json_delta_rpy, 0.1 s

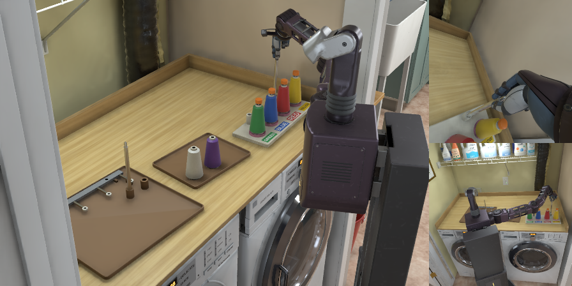R 259 -783 216, 2 -7 -100, 24 -97 7, 3, tips 13 29 105, 21 43 106, 5 46 106, -9 34 50, -18 34 45. Base. Camera 107 1213 1054, 16 -84 -52, -98 -19 0

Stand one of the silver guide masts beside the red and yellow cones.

{"arm": {"position": {"x": 0.0, "y": -0.4, "z": -6.1}, "rotation": {"roll": 0.2, "pitch": 0.1, "yaw": 0.0}, "grip": 0.00}}
